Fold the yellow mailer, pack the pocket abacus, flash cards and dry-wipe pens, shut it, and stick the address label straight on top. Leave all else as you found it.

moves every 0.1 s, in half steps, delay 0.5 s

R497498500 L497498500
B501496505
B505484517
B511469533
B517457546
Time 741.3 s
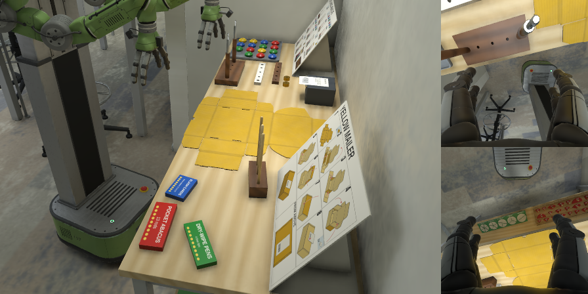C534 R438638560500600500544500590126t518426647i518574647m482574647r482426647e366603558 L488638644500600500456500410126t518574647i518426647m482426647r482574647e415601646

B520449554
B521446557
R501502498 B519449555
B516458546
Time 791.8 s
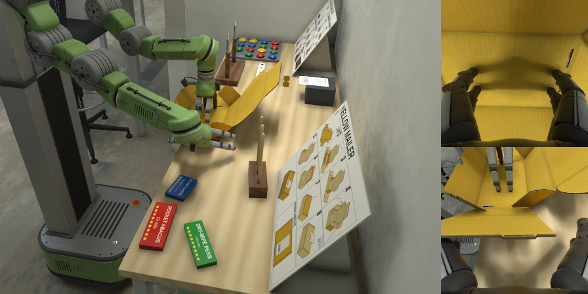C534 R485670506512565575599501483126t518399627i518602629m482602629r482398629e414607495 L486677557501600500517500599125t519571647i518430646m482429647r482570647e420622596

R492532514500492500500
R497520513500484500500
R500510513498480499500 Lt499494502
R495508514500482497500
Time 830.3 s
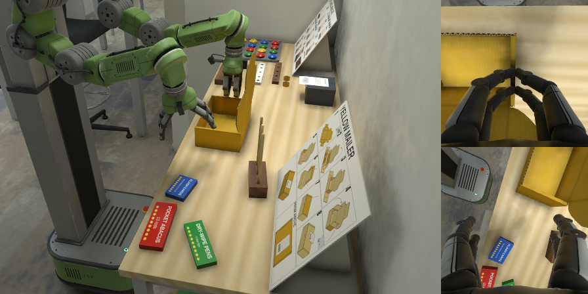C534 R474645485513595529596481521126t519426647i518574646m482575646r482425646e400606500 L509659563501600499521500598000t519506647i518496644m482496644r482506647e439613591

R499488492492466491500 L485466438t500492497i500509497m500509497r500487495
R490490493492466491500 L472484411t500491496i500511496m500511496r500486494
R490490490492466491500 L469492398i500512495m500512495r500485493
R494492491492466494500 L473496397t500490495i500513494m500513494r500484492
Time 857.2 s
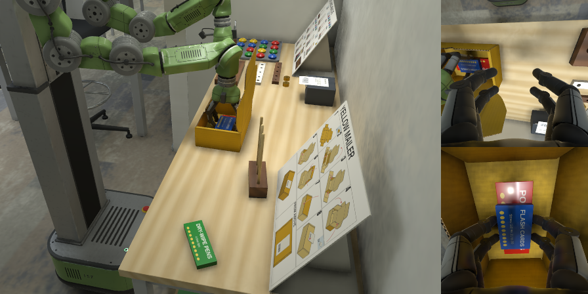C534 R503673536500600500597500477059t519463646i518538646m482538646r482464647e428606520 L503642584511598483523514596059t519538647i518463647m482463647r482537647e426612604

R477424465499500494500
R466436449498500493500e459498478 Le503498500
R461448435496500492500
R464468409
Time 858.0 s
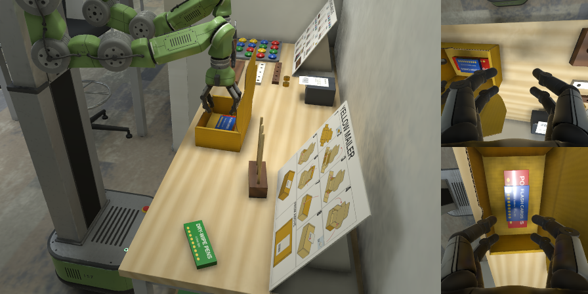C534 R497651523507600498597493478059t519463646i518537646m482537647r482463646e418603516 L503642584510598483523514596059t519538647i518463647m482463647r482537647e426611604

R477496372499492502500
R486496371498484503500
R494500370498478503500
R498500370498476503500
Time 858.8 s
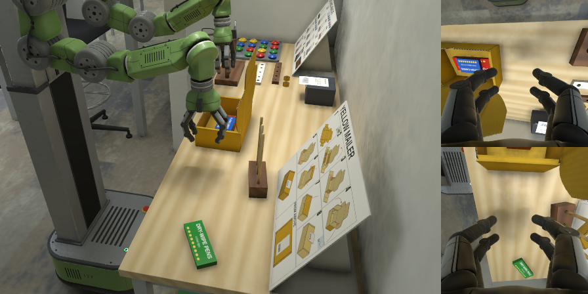C534 R489650474506600500599494488059t519463646i518537646m482537647r482463646e414603498 L503642584511598483523514596059t519538647i518463647m482463647r482537647e426611604

R498498370499476502500
R500498372499476502500
R499500373497476500500
R499508386497476500500
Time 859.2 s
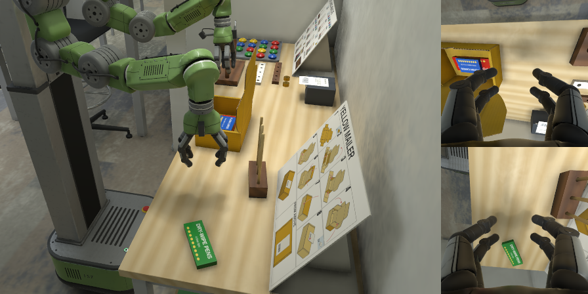C534 R488650443502600501600498509059t519463646i518537646m482537647r482463646e421601485 L503642584511598483523514596059t519538647i518463647m482463647r482537647e426611604

R498522408497480500500
R499544446496488499500
R500558480
R500544500
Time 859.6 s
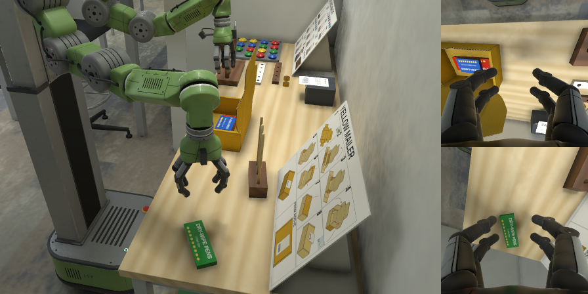C534 R488650416500600502597499526059t519463646i518537646m482537646r482463646e429594468 L503642584511598483523514596059t519538647i518463647m482463647r482537647e426611604

hold
hold
hold
hold
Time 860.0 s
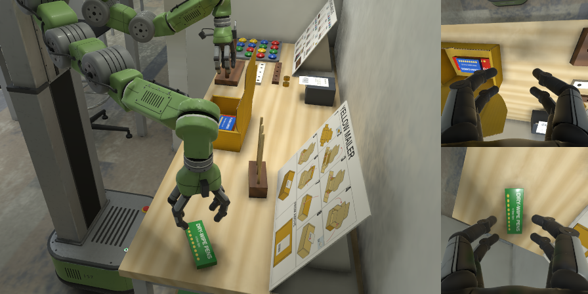C534 R488660405499600501594500533059t519463646i518537646m482537646r482463646e432591459 L503642584511598483523514596059t519538647i518463647m482463647r482537647e426611604

hold
hold
R498496506
R497496508
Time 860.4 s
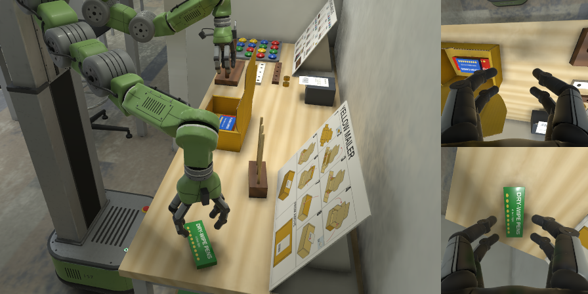C534 R488661406500600500594500533059t519463646i518537646m482537646r482463646e432592459 L503642584511598483523514596059t519538647i518463647m482463647r482537647e426611604

hold
hold
hold
R493528512500504500500
R489556521500506500500
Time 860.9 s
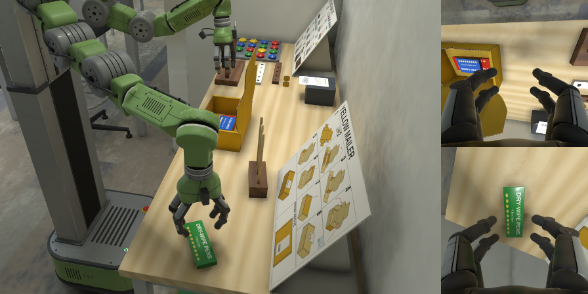C534 R488661406500600500594500533059t519463646i518537646m482537646r482463646e432593460 L503642584511598483523514596059t519538647i518463647m482463647r482537647e426611604

R490560520
R496544509
R498538506
R498536503
R498522503
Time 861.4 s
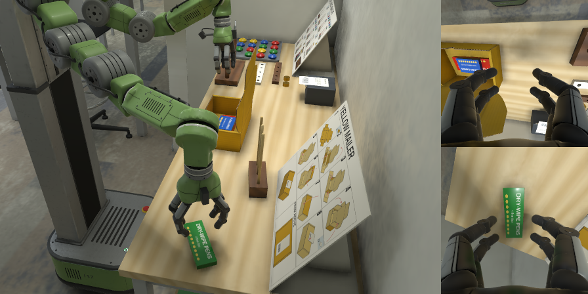C534 R487667408500600500595500531059t519463646i518537646m482537646r482463646e431596461 L503642584511598483523514596059t519538647i518463647m482463647r482537647e426611604

hold
R498498503
hold
Rt500503500i500497500m500497500r500503500
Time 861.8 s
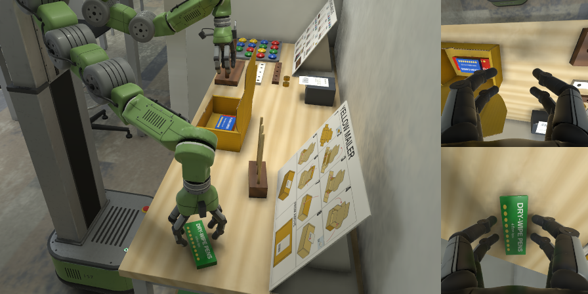C534 R486676409500600500595500530059t519463646i518537646m482537646r482463646e431599461 L503642584511598483523514596059t519538647i518463647m482463647r482537647e426611604

Rt500505500i500495500m500495500r500505500
Rt500505500i500495500m500495500r500505500
Rt500505500i500495500m500495500r500505500
Rt500505500i500495500m500495500r500505500
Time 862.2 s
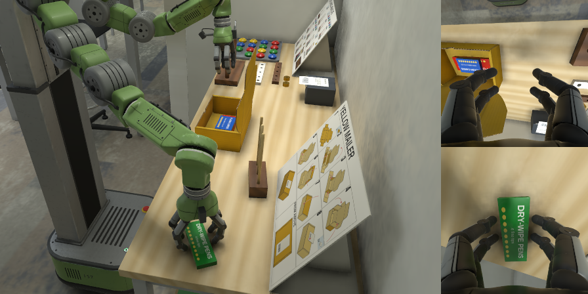C534 R486677409500600500595500531058t519463646i518537646m482537647r482463647e431599461 L503642584511598483523514596059t519538647i518463647m482463647r482537647e426611604

Rt500505500i500495500m500495500r500505500
Rt500499500i500500499m500500499r500501500
Rt500506498i500490498m500490498r500509498
Rt500513496i500481495m500481495r500519495
Rt500519494i500474492m500474492r500526491
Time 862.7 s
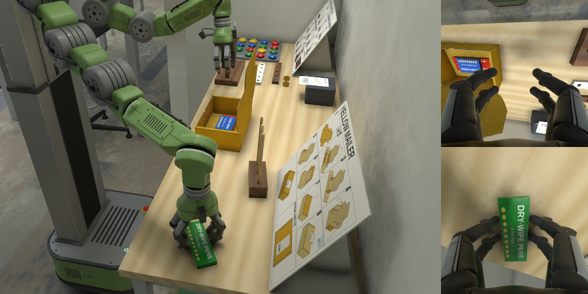C534 R487677409500600500595500531047t519469647i518532647m482532647r482468647e431599461 L503642584511598483523514596059t519538647i518463647m482463647r482537647e426611604

Rt500518495r500525492
hold
hold
R498470503e499500502
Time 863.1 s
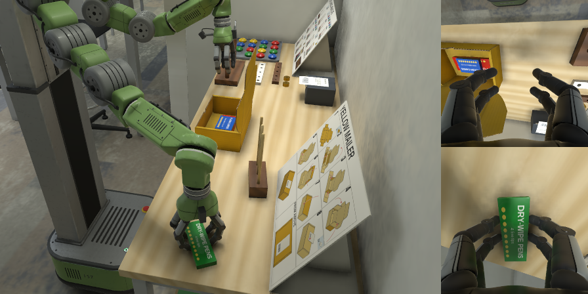C534 R486677409500600500595500531043t519471646i518529646m482529646r482471646e431599461 L503642584511598483523514596059t519538647i518463647m482463647r482537647e426611604

R498440503e495496506
R499406502e499488502
R497390510500502500500
R497398540500508500500
R497422576500514500500
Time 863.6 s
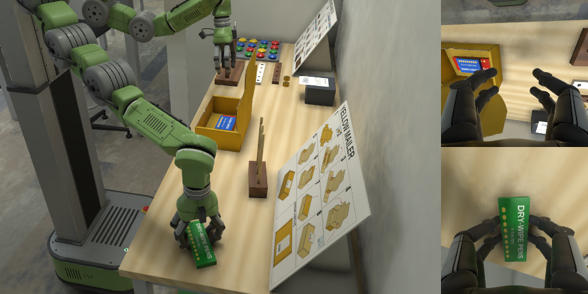C534 R486676409500600500595500531042t519472646i518529646m482529646r482472646e431600462 L503642584511598483523514596059t519538647i518463647m482463647r482537647e426611604

R498462604501518498500
R497492619501520498500
R496508628503522500500
R497508629503524500500
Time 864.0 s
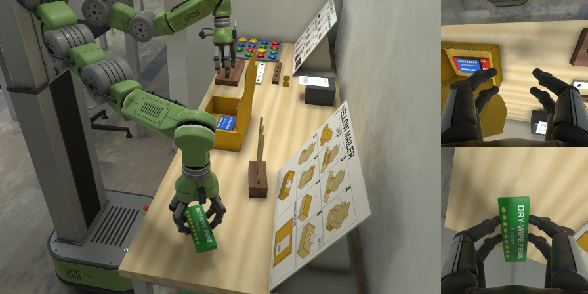C534 R487658410501600499596499529042t519472646i518529646m482529646r482472646e429598465 L503642584510598483523514596059t519538647i518463647m482463647r482537647e426611604

R498506627504524498500
R501502627502524497500
R503496628501524498500
R506492628501522498500
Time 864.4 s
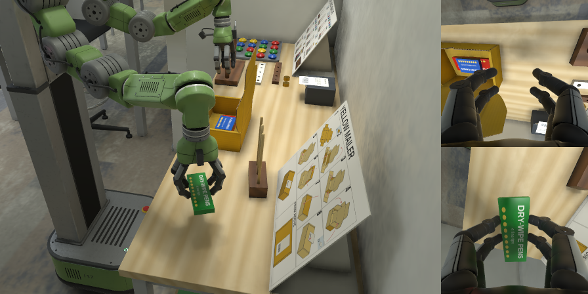C534 R487651432503600499599498517042t519472646i518529646m482529646r482472646e423604480 L503642584510598483523514596059t519538647i518463647m482463647r482537647e426611604

R507488626502522497500
R507488626502522497500
R510490626503520500500e494496541
R514494627503518500500
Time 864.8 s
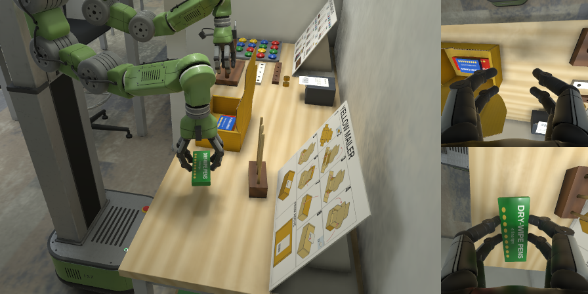C534 R487652458505600498600495499042t519472646i518529646m482529646r482472646e415606494 L503642584510598483523514596059t519538647i518463647m482463647r482537647e426611604

R520498626
R522502625
R525502625
R526504621
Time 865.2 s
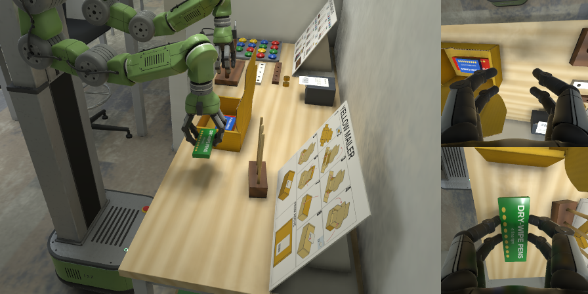C534 R489650484506600498598493484042t519472646i518529646m482529646r482472646e412605504 L503642584510598483523514596059t519538647i518463647m482463647r482537647e426611604

R529508607502500501500
R529512593502500504500
R533516578505500506500
R534516564504500508500e558486529 Le503498500
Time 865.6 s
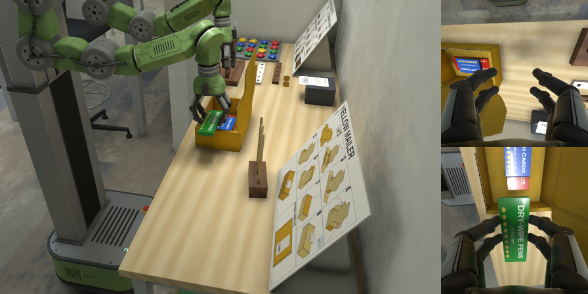C534 R494650510506600498597494478042t519472646i518529646m482529646r482472646e415603512 L503642584511598483523514596059t519538647i518463647m482463647r482537647e426611604

R522510540504500505500
hold
hold
hold
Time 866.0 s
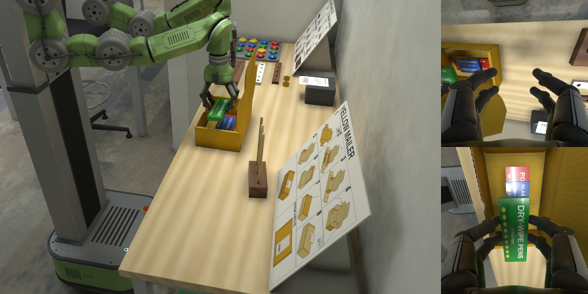C534 R501653534502600498597497477042t519472646i518529646m482529646r482472646e424600519 L503642584511598483523514596059t519538647i518463647m482463647r482537647e426611604

hold
R500500497
R501502496
hold
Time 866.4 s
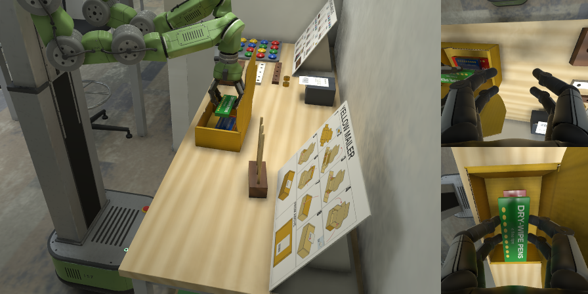C534 R504654539499600500597500477042t519472646i518529646m482529646r482472646e429599522 L503642584510598483523514596059t519538647i518463647m482463647r482537647e426611604

R497500498
hold
hold
R498522499
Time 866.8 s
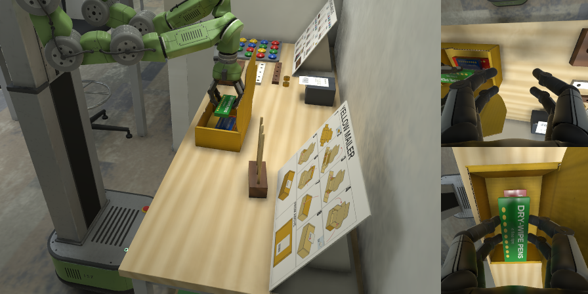C534 R504654539500600500597500477042t519472646i518529646m482529646r482472646e429599522 L503642584511598483523514596059t519538647i518463647m482463647r482537647e426611604

R498546499
R497552498
R498546499
R497538500
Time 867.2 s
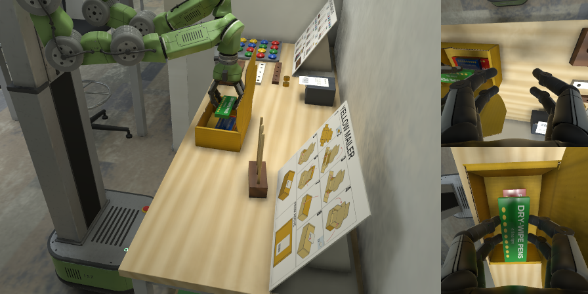C534 R504655538500600500597500477042t519472646i518529646m482529646r482472646e429599521 L503642584511598483523514596059t519538647i518463647m482463647r482537647e426611604

R497530500
R496516499
hold
hold
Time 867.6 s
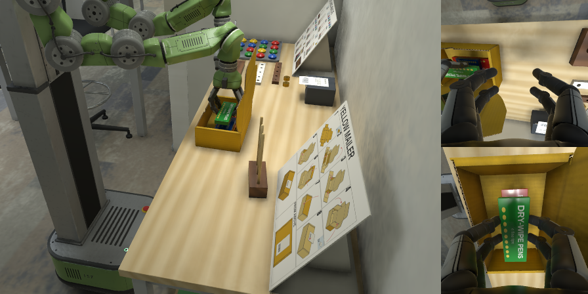C534 R504663538499600500597500477042t519472646i518529646m482529646r482472646e429603521 L503642584510598483523514596059t519538647i518463647m482463647r482537647e426611604

R498498499
hold
hold
R497498500
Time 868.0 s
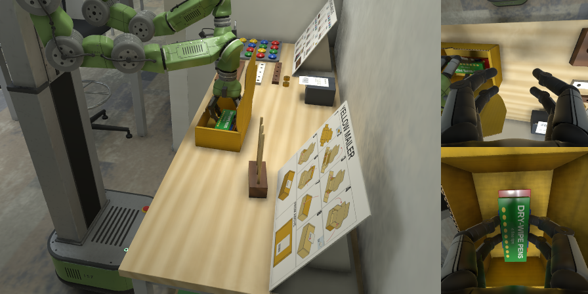C534 R504669538500600500597500477042t519472646i518529646m482529646r482472646e428605521 L503642584511598483523514596059t519538647i518463647m482463647r482537647e426611604

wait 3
Rt500508498i500487497m500487497r500512497
Rt500499500i500499500m500499500r500501500
Ri500501500m500501500r500499500
Rt500499500i500502500m500501500r500499500
Rt500499500i500502500m500502500r500499500
Rt500498500i500502500m500502500r500498500
Rt500494500i500505500m500506500r500493500
Ri500505500r500494500
hold
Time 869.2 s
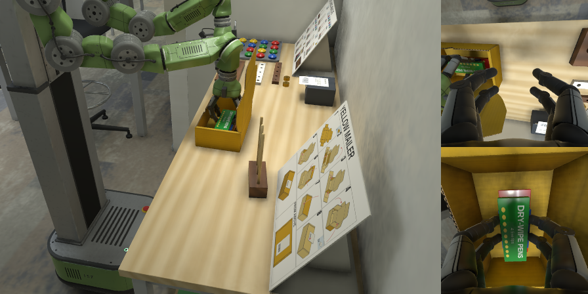C534 R504669538500600500597500477047t519469646i518532646m482532646r482469646e428605521 L503642584511598483523514596059t519538647i518463647m482463647r482537647e426611604

hold
hold
hold
R497480498
R496448495
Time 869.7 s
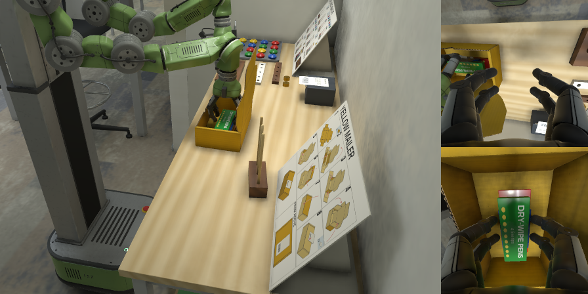C534 R504669538500600500597500477058t519463646i518537646m482537646r482463646e428605521 L503642584511598483523514596059t519538647i518463647m482463647r482537647e426611604

R487430480500500497500
R476436459499500494500
R467448442498500493500 L490482480499504494500
R463456434498500493500 L481456445501512486500
R465464438498486493500 L474436419503518477500
R469474448495458494500 L470430411501520473500
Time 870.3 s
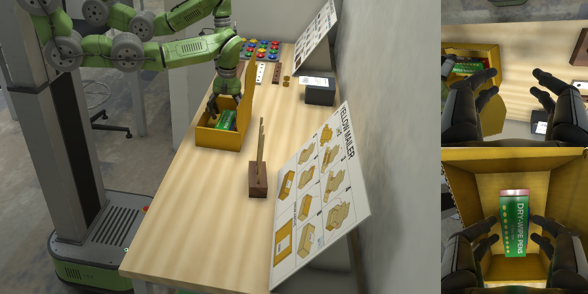C534 R504662538501600500597499477058t519463646i518537646m482537646r482463646e427602520 L503642584510598483523514596059t519538647i518463647m482463647r482537647e426611604

R473480457494438495500 L477432415501524476500
R476484462494432495500 L489434419504532478500
R476482462495432494500 L504436422510542477500
R476484462495432494500 L515438428517554478500e532474462
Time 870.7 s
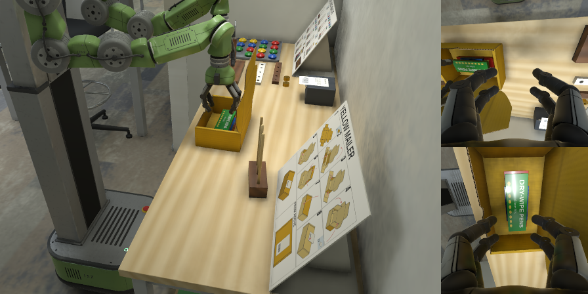C534 R498652526506600499597494478058t519463646i518537646m482537646r482463646e417603515 L501637577516597483529512595059t519538647i518463647m482463647r482537647e423610601

R476484462495430494500e486506492 L522440431521562479500e540468458
R475484461492430494500 L527440432521564479500e541464456
R475482461493432492500e488506493 L529444432523564477500e541466456
R476482462495432494500 L528448431521564476500
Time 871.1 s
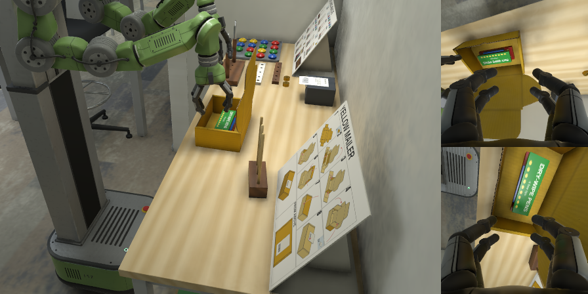C534 R492647517512599499597488522058t519463646i518537646m482537646r482463646e410606512 L498622559530593481549502587059t519538647i518463647m482463647r482537647e423608595

R482482464495432494500 L529464426522562474500
R488486466495432494500 L532490416522556471500
R498488466496432489500 L535514408523552467500
R506488466499432484500 L536532404521550466500
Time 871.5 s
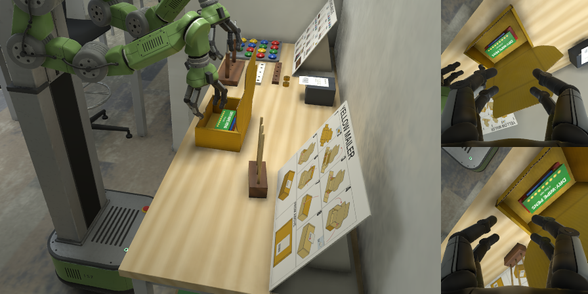C534 R487643508518598503569485571058t519463646i518537646m482537646r482463646e404609509 L504609543536591480583478551059t519538647i518463647m482463647r482537647e431601586

R513488467503434480500 L527532425516538472500
R520490467505436476500 L511516466508518483500
R526492469505438474500 L501504496
R532492472506438472500
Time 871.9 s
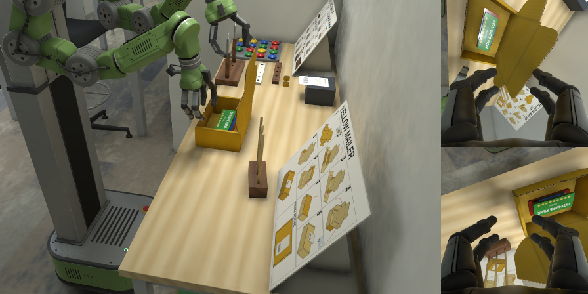C534 R485640500521597510525485596058t519463646i518537646m482537646r482463646e402610506 L512605525545587478589456508059t519538647i518463647m482463647r482537647e438601575

R538492474508436473500
R540494470508436473500
R542494469506436472500
R539494469506438472500
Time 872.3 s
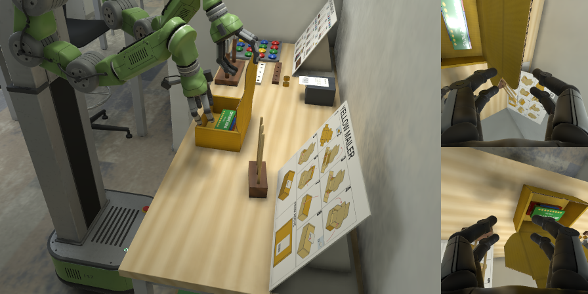C534 R490639493529593525476482595058t519463646i518537646m482537646r482463646e405613501 L516609515551583477583445488059t519538647i518463647m482463647r482537647e438605570

R537492471506438472500
R539492472509436472500
R530492480505450476500
R514494491501476488500
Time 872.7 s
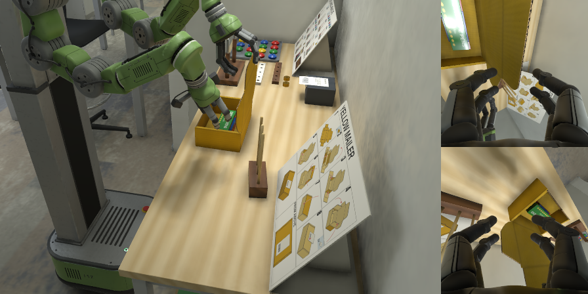C534 R498637487530585544433486573058t519463646i518537646m482537646r482463646e415611492 L516610515552582477583445489059t519538647i518463647m482463647r482537647e438606570

hold
hold
hold
hold
